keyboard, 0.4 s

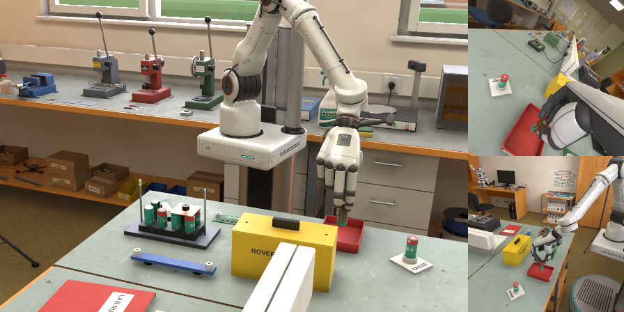R 309 574 1291, 0 100 0, -31 0 -95, 17, tips 21 48 176, 33 85 178, 9 87 178, -14 60 79, -31 59 72. Base. Camera 686, 1 33 94, 100 -2 0

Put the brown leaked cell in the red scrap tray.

> a3 f22 s6 x15
